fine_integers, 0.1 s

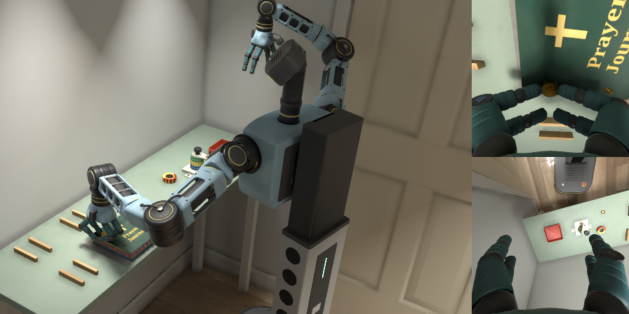R 406 -269 415, 0 0 -100, 0 100 0, 112, tips 19 -66 131, 19 66 131, -19 66 131, -19 -66 131. L 328 495 32, -3 8 -100, -95 -31 0, 19, tips 19 17 109, 19 -18 109, -19 -12 107, -19 12 106. Base. Camera -856 1266 1104, 58 -66 -48, -72 -69 8
40589,-26891,41528,-17,-31412,17,11170,1857,-6589,13114,1857,6573,13120,-1857,6572,13120,-1857,-6574,13120,32794,49477,3225,-24977,18223,1078,1863,1859,1668,10881,1857,-1814,10923,-1857,-1195,10656,-1857,1164,10618,0,0,0

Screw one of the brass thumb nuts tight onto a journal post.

40574,-26911,41531,-16,-31401,16,11170,1857,-6583,13116,1857,6567,13122,-1857,6567,13123,-1857,-6567,13122,31940,48977,3398,-28832,11682,1248,2553,1859,1952,10819,1857,-2091,10854,-1857,-1654,10655,-1857,1623,10617,6,1,-4
